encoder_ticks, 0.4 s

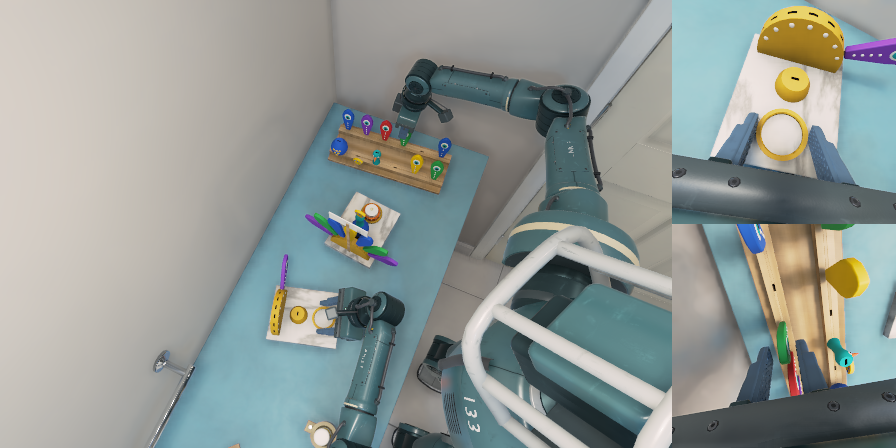R joints 34 75 -48 74 83 -70 -9, 417 -563 104, 9 2 -100, -6 100 2, 27. L joints 35 0 -84 85 -7 -96 -82, 411 -42 32, 63 21 -74, 31 -95 0, 57. Torso joints 488. Base. Camera 253 124 1163, 19 -32 -93, -91 -42 -4
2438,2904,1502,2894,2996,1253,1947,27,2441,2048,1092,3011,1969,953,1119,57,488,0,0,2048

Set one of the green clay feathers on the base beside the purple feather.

2434,2895,1500,2885,2991,1260,1944,27,2438,2050,1091,3002,1977,967,1115,47,487,0,0,2048
